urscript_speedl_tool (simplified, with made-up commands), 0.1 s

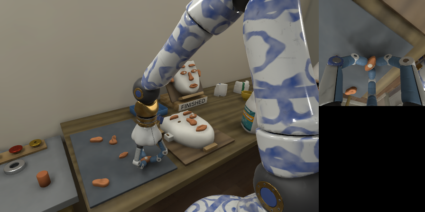R -35 422 467, -1 100 0, 54 0 -84, 21, tips 0 -20 132, 15 10 132, -15 9 132. Base. Camera 431, 1 42 91, 100 -1 0

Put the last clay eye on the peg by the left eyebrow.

speedl(in_tool([0.069, -0.065, -0.055, 0.01, 0.00, 1.38]), a=5)
rq_move(243)
set_thumb([0.000, 0.000, 0.000])
set_index([0.000, 0.000, 0.000])
set_middle([0.000, 0.000, 0.000])
set_base([0.000, 0.000, 0.00])
